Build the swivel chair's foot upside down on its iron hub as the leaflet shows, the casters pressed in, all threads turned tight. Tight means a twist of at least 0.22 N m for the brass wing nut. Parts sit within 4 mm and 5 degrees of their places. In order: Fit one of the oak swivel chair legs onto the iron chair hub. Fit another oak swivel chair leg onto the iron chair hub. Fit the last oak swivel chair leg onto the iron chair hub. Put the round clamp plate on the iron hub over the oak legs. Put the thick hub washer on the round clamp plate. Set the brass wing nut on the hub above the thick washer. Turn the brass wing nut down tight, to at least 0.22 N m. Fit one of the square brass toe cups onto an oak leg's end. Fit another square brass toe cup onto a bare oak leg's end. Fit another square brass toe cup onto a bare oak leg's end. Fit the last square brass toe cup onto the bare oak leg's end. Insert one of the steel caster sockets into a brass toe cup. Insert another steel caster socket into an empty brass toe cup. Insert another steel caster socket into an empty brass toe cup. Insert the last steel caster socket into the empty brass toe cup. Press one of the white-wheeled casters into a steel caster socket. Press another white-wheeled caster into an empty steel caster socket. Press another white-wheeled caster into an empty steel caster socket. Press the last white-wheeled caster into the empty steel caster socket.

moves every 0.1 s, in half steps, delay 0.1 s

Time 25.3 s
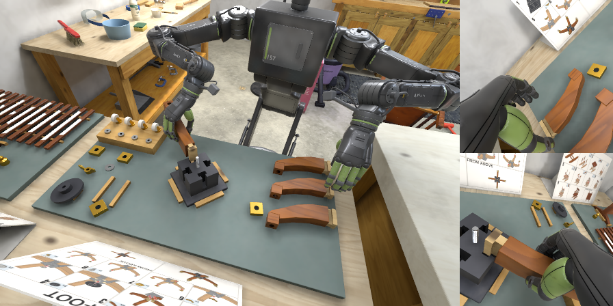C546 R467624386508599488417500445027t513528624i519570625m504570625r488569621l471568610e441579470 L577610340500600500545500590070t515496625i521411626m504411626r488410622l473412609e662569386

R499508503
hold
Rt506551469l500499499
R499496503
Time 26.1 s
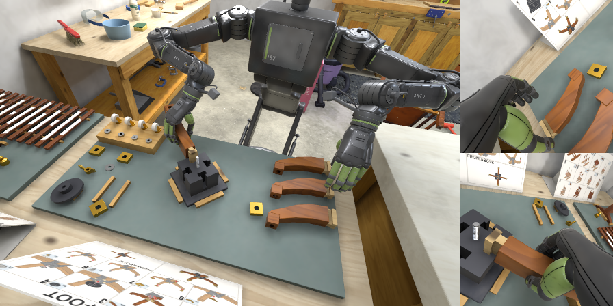C546 R467628386507599490417500445027t514528624i519570625m504570625r487569622l470568609e442581469 L577610340500600500545500590070t515496625i521411626m504411626r488410622l473412609e662569386

R502548503l501499500
R499540503
R499528503
R499512503
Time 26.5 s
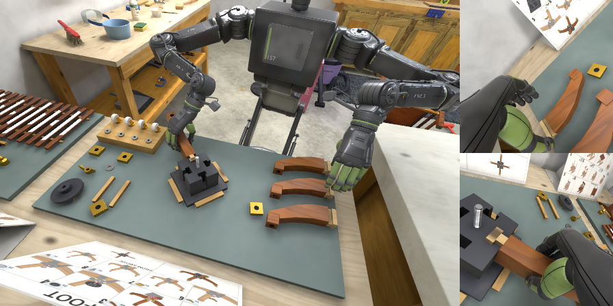C546 R467637386506599491417500445027t514528624i519570625m504570625r487569622l471568610e443585469 L577610340500600500545500590070t515496625i521411626m504411626r488410622l473412609e662569386

Rt504541480i501473491m500487495r500494499
Rt501515496i501491498m500495499r500498500l500499500
Rt500499500i500501500m500501500r500501500l500501500
Rt500497500i500503500m500503500r500503500l500504500
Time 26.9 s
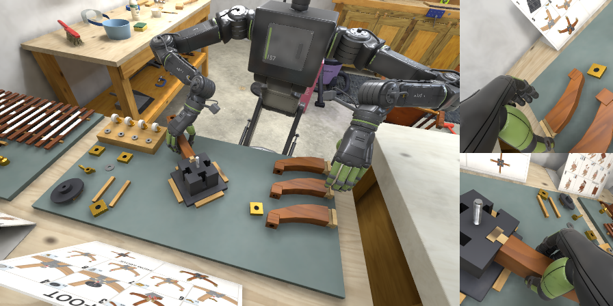C546 R467638386506599491417500445030t515526624i519571625m504571625r487569622l471568610e443585469 L577610340500600500545500590070t515496625i521411626m504411626r488410622l473412609e662569386

Rt499496500i499505500m500505500r500505500l500505500
Rt500488500i500509500m500509500r500510499l501511500
Rt500491500i501508500m500507500r501506500
R501498502t501495500i502501500m500501500r501502500l501505499
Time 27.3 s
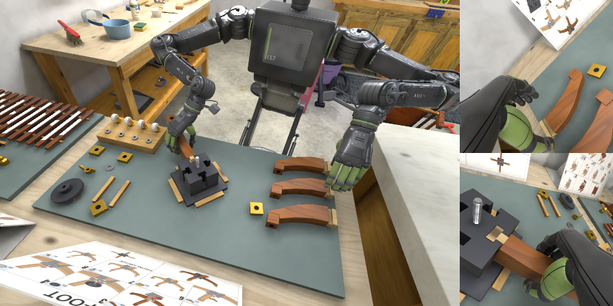C546 R467638386506599492417500445048t514517624i519580625m504579625r487578621l472578610e443585469 L577610340500600500545500590070t515496625i521411626m504411626r488410622l473412609e662569386

R501494502i502496500m500497500
R501470502t500501500
R501442502t500494500i500505500m500506500r500507500l500507500e494470494
R513420501500496500500t500493500i500507500m500508500r500508500l501506501
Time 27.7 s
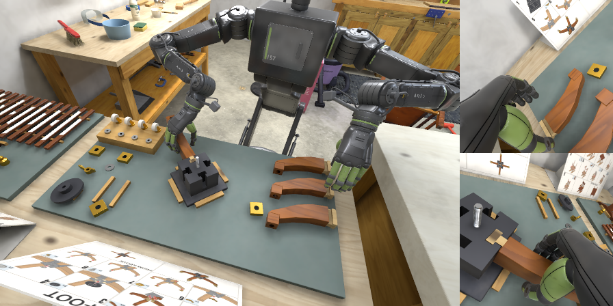C546 R467632386506599491417500445047t515516624i521578625m504578625r488578622l472581609e442582468 L577610340500600500545500590070t515496625i521411626m504411626r488410622l473412609e662569386

R529416501500490500500
R564446500499480498500l500502500
R594482499499470498500i500501500
R610502498498466497500e519508459
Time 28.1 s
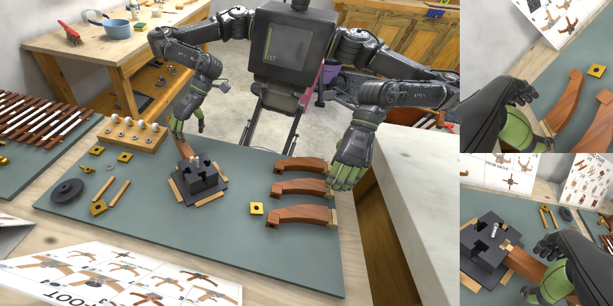C546 R480621386508599492425501434059t515510624i521584625m504584625r488585622l473586609e443579463 L577610340500600500545500590070t515496625i521411626m504411626r488410622l473412609e662569386

R612504497498466497500e523506454
R610500498498466497500
R609498500498466497500
R609500500498466497500
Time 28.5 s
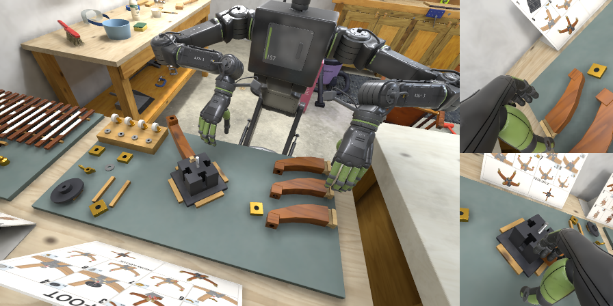C546 R504622385512599493444501417060t515510624i521584625m504584625r488585622l472587609e449581453 L577610340500600500545500590070t515496625i521411626m504411626r488410622l473412609e662569386

R609498497497466495500e539506446
R609498497497466495500
R608498498498466497500 L499496503
R609504500498466497500
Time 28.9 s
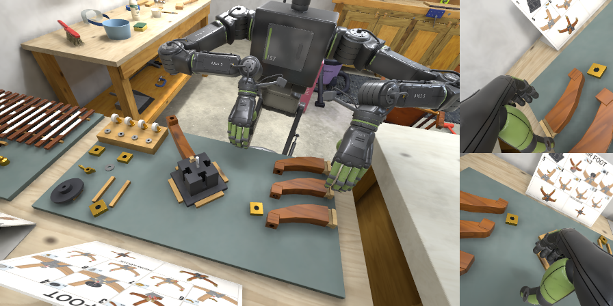C546 R528622383516599495467501405060t515510624i521584625m504584625r488585622l472587609e459583441 L577610340500600500545500590070t515496625i521411626m504411626r488410622l473412609e662569386

R606510499498468497500
R603520498497468495500e555518460
R602530499495468496500e556518465
R599542499497470495500e556522469
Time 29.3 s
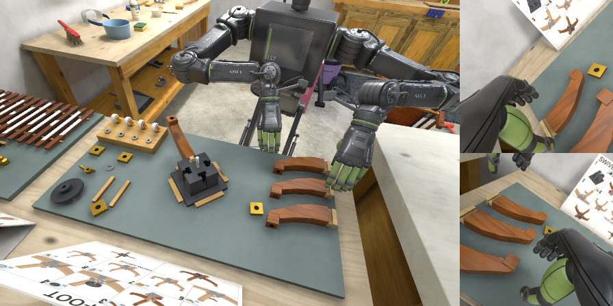C546 R551627383518598498491499400060t515510624i521584625m504584625r488585622l472587609e471586432 L577610340500600500545500590070t515496625i521411626m504411626r488410622l473412609e662569386

R593546498498472497500e558532475
R575540499498476497500e550528482
R558530501498482497500e537520488
R530516502
